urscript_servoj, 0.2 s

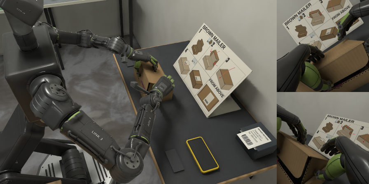R joints 49 53 -67 110 25 -19 66, 526 -82 109, 29 59 -75, 81 26 52, 54, tips 13 12 124, 21 80 125, 4 82 126, -13 83 122, -28 85 109. L joints 52 28 -60 115 21 -80 59, 510 31 110, 22 -15 -96, -95 19 -25, 69, tips 15 -4 124, 21 -88 125, 4 -89 125, -13 -87 122, -28 -89 109. Torso joints 388. Base. Camera 98 -791 897, 28 64 -71, 92 -40 0
servoj([0.8559, 0.9186, -1.1706, 1.9267, 0.4336, -0.3292, 1.1604]) # right
rq_move(111) # right
set_thumb([0.013, 0.012, 0.124]) # right
set_index([0.021, 0.080, 0.125]) # right
set_middle([0.004, 0.082, 0.126]) # right
set_ring([-0.013, 0.083, 0.122]) # right
set_little([-0.028, 0.085, 0.109]) # right
servoj([0.9108, 0.4898, -1.0523, 2.0134, 0.3679, -1.3892, 1.0363]) # left
rq_move(71) # left
set_thumb([0.015, -0.004, 0.124]) # left
set_index([0.021, -0.088, 0.125]) # left
set_middle([0.004, -0.089, 0.125]) # left
set_ring([-0.013, -0.087, 0.122]) # left
set_little([-0.028, -0.089, 0.109]) # left
set_torso([0.388])
set_base([0.000, 0.000, 0.0000])

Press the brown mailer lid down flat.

servoj([0.8834, 0.9951, -1.1793, 1.9824, 0.4057, -0.3549, 1.2109]) # right
rq_move(57) # right
set_thumb([0.006, -0.004, 0.123]) # right
set_index([0.021, 0.085, 0.125]) # right
set_middle([0.004, 0.085, 0.126]) # right
set_ring([-0.013, 0.086, 0.122]) # right
set_little([-0.028, 0.088, 0.109]) # right
servoj([0.9246, 0.4835, -1.0618, 1.9826, 0.4414, -1.4107, 1.0325]) # left
rq_move(60) # left
set_thumb([0.015, -0.003, 0.125]) # left
set_index([0.021, -0.093, 0.126]) # left
set_middle([0.004, -0.092, 0.126]) # left
set_ring([-0.013, -0.091, 0.122]) # left
set_little([-0.028, -0.092, 0.108]) # left
